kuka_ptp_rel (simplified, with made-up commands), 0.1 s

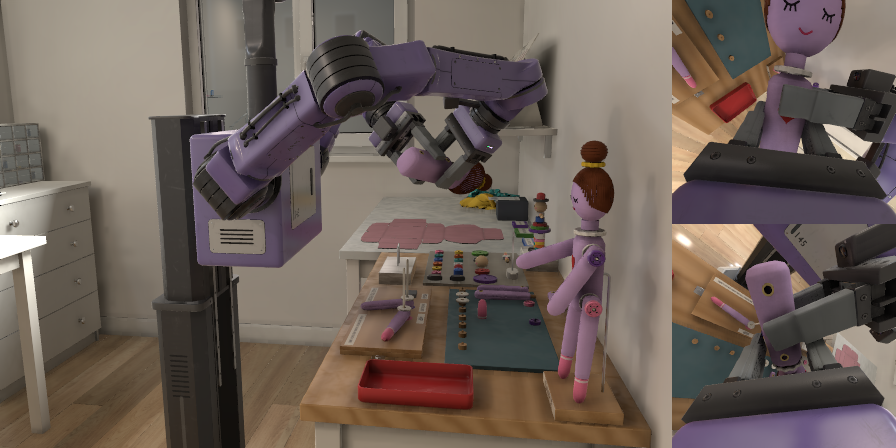R joints 130 27 60 84 32 -125 48, 401 -68 319, -64 30 -71, -45 60 66, 54. L joints 152 21 73 125 -73 -53 11, 383 -89 327, 60 -45 -66, 62 -25 74, 51. Torso joints 678. Base. Camera 451 -1228 438, -20 96 -19, 98 20 -2

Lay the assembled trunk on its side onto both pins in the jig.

L: GRIP(40.8)
